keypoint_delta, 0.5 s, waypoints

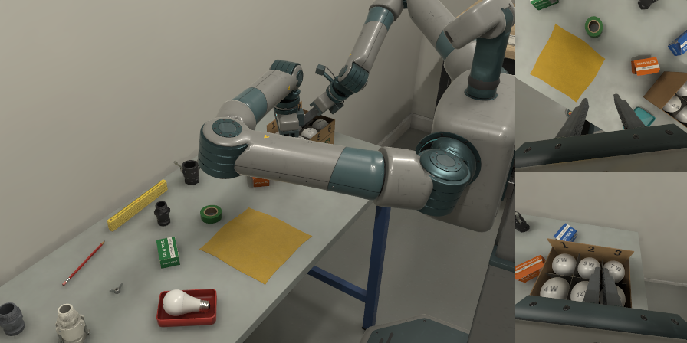R 122 880 1552, -51 76 39, 61 0 80, 8. L 50 823 1224, 0 100 0, -10 0 100, 61. Base. Camera 993, -2 57 82, 100 3 0

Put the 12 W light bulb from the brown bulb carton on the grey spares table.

R499504500507500506497500494 L499501501501500500501500500 B500500500
